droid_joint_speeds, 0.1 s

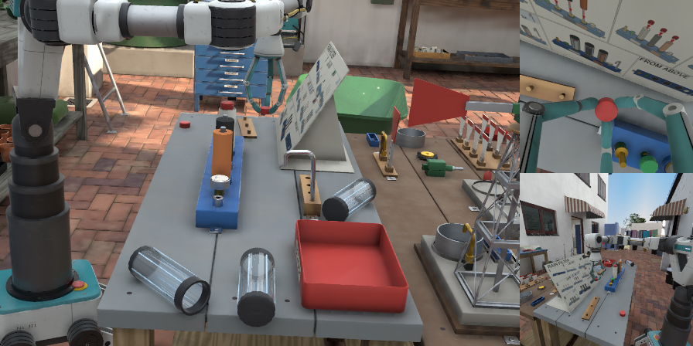R joints 98 37 -89 83 -89 93 -11, 601 -132 110, 0 0 -100, -55 -84 0, 26, tips 0 -19 199, 17 9 199, -17 10 199. Torso joints 282. Base. Camera -129 -1680 574, 40 85 -36, 91 -40 6

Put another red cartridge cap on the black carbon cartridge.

[0.16, 0.43, 0.12, 0.46, 0.14, 0.23, 0.06, 0.94, 0.000, 0.000, 0.000, 0.000, 0.000, 0.000, 0.000, 0.000, 0.000, 0.000, 0.000, 0.000, 0.00]
